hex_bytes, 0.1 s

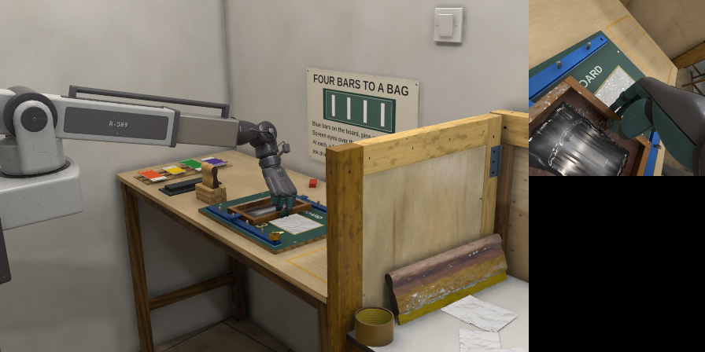R 26 612 1637, -14 97 17, 59 23 -77, 10, tips 15 34 122, 24 59 122, 5 58 123, -8 29 64, -17 31 57. Base. Camera 645, -1 29 96, 100 4 0

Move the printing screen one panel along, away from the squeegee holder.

800800800800800800E247FF7A581A80082780D8018338197FC7FF819800800800800800800
